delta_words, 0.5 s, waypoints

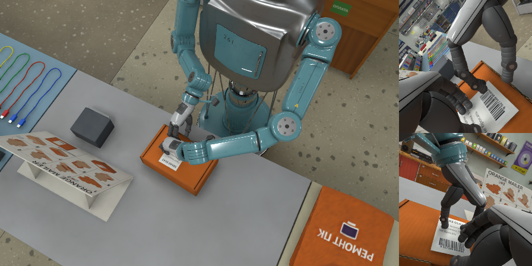R -78 1225 496, 1 90 -43, -75 -28 -60, 25, tips 15 27 124, 21 66 125, 4 67 126. L -107 1234 432, -5 100 -2, 84 3 -54, 29, tips 15 -25 125, 20 -69 126, 4 -69 126. Base. Camera 2170, -1 92 38, 100 1 0

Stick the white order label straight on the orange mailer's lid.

R left 68 up 47 away 63 tipnear 9 cw 2 tipleft 13 open 15t500492500i500507500m500508499 L right 16 up 11 away 24 tipaway 0 open 1t500501500i501501500m500500500 B500500500
